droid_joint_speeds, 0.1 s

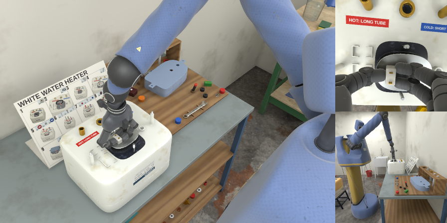R joints 128 1 -122 116 -52 17 -74, 617 116 236, 12 -5 -99, 8 -100 6, 12, tips 0 -19 158, 15 16 159, -15 16 160. Torso joints 705. Base. Camera -12 527 1113, 50 -52 -70, -67 -74 7

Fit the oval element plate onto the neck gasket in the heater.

[-0.03, -0.03, -0.01, -0.02, 0.00, -0.02, 0.01, 1.00, 0.000, 0.000, 0.000, 0.000, 0.000, 0.000, 0.000, 0.000, 0.000, 0.000, 0.000, 0.000, 0.00]
